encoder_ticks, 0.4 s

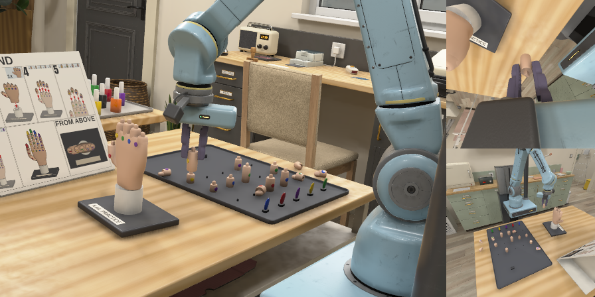R joints -20 15 0 124 -12 48 62, 420 131 167, 0 1 -100, -81 -58 0, 17. Torso joints 502. Base. Camera -269 901 466, 60 -75 -27, -76 -64 10
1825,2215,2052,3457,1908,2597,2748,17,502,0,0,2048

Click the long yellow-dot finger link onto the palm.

1866,2273,2067,3211,1832,2823,2531,0,502,0,0,2048
